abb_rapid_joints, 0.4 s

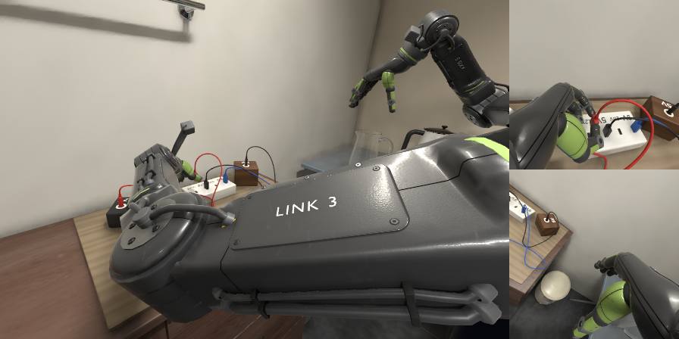R joints 70 67 -32 124 -104 103 -135, 413 -304 314, 0 0 -100, 100 0 0, 96, tips 15 -12 123, 21 106 124, 4 106 125, -13 107 122, -28 104 102. L joints 59 30 -57 57 92 -34 23, 693 132 95, 9 -76 -65, -100 -8 -4, 5, tips 17 -33 107, 18 -60 109, 6 -45 62, -10 -43 56, -22 -42 51. Torso joints 402. Base. Camera 125 431 378, 67 -64 -38, -67 -74 5
T_ROB_R: MoveAbsJ [69.9,66.9,-31.7,124.3,-104.4,103.4,-134.9], vmax, fine, tool0;
T_ROB_R: g_MoveTo 96.0;
T_ROB_R: Set_thumb [15.0,-12.0,123.1];
T_ROB_R: Set_index [21.1,105.6,124.2];
T_ROB_R: Set_middle [4.0,106.3,125.3];
T_ROB_R: Set_ring [-12.5,106.7,121.6];
T_ROB_R: Set_little [-28.1,104.3,102.2];
T_ROB_L: MoveAbsJ [59.1,30.1,-56.7,57.3,91.5,-33.8,23.2], vmax, fine, tool0;
T_ROB_L: g_MoveTo 4.7;
T_ROB_L: Set_thumb [16.6,-32.7,106.9];
T_ROB_L: Set_index [18.4,-59.6,108.6];
T_ROB_L: Set_middle [6.4,-45.2,62.2];
T_ROB_L: Set_ring [-10.5,-43.1,55.5];
T_ROB_L: Set_little [-22.0,-42.2,50.9];
Set_torso [402.3];
Set_base [0.0,0.0,0.0];

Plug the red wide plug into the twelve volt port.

T_ROB_R: MoveAbsJ [69.9,66.9,-31.8,124.3,-104.4,103.3,-134.9], vmax, fine, tool0;
T_ROB_L: MoveAbsJ [57.2,28.6,-55.4,54.7,93.0,-32.9,18.9], vmax, fine, tool0;
T_ROB_L: g_MoveTo 0.0;
T_ROB_L: Set_thumb [18.7,-43.7,100.8];
T_ROB_L: Set_index [20.7,-47.6,101.6];
T_ROB_L: Set_middle [6.4,-46.2,61.2];
T_ROB_L: Set_ring [-10.7,-43.4,55.2];
T_ROB_L: Set_little [-22.0,-42.1,49.9];
Set_base [-0.1,0.1,0.0];
